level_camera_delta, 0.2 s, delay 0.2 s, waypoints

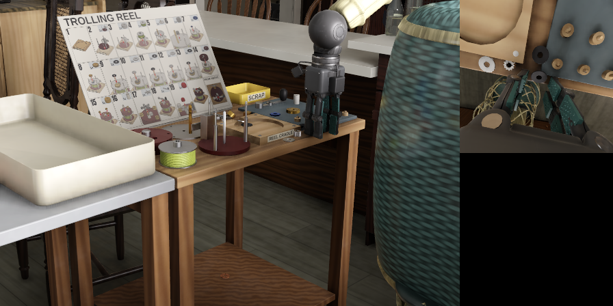R 221 455 1514, -1 100 1, 78 0 63, 40. Camera 473, 0 33 95, 100 -1 0

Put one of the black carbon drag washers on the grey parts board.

R500500500500500500483
